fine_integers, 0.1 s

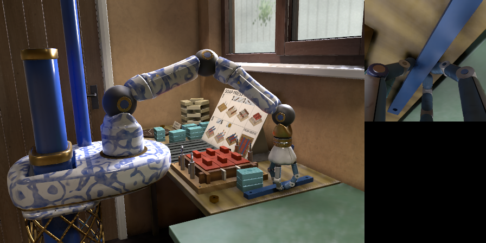R 564 -189 -3, 0 0 -100, 7 -100 0, 23, tips 0 -26 146, 12 11 143, -11 11 143. Base. Camera -98 -1037 468, 33 92 -21, 94 -35 -4
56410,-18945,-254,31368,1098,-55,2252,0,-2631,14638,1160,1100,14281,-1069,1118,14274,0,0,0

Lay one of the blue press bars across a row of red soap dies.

56411,-18957,720,31332,1104,-58,763,0,-516,13752,598,-322,13739,-559,-364,13745,-1,7,1
